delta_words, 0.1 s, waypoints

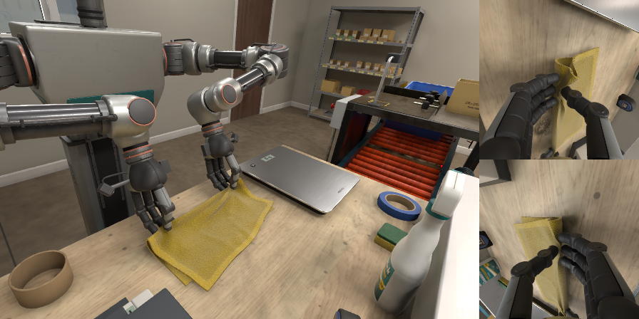R -138 392 420, 35 89 -29, -69 46 56, 3, tips 0 -10 145, 23 8 147, 0 10 148, -23 8 147. L 2 392 594, 36 89 -29, 69 -46 -56, 7, tips 0 12 145, 23 -9 146, 0 -13 148, -23 -10 146. Camera 445, 4 46 89, 100 -8 0

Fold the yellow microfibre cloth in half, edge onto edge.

R left 15 down 13 away 12 tipnear 2 tipright 3 close 3t500502500i500501500m500497499r500500500 L left 16 down 13 away 12 tipnear 2 tipright 3 close 7t500496499i500500500m500503499r500500499
